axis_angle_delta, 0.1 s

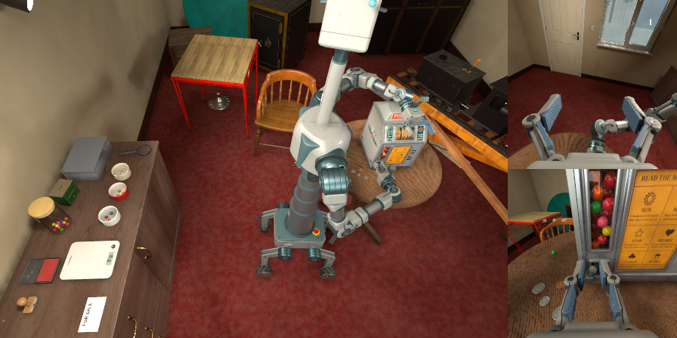R 386 120 18, -7 98 -16, 100 7 2, 24. L 447 25 351, 19 -96 -19, -97 -21 9, 96. Base. Camera -247 -906 1275, -3 62 -79, 100 3 -1

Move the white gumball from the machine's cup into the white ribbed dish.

right position: 0.0 0.5 -0.2; rotation: -0.59 0.76 -0.26 1.5
left position: 0.0 0.0 0.0; rotation: 0.55 -0.83 -0.07 0.1
